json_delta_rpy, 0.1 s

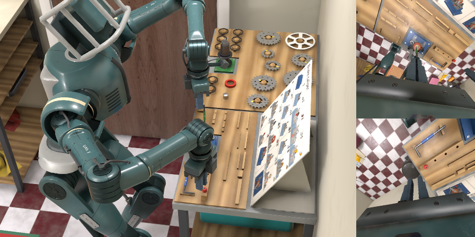R 432 -257 111, 0 0 -100, 35 94 0, 13. L 392 -4 200, 0 0 -100, 31 -95 0, 3. Base. Camera 630 -1411 1428, -16 73 -67, 98 17 -5

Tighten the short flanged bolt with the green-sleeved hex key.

{"left": {"position": {"x": -0.6, "y": -1.1, "z": -0.5}, "rotation": {"roll": -0.4, "pitch": -0.1, "yaw": 0.4}, "grip": 0.04}}
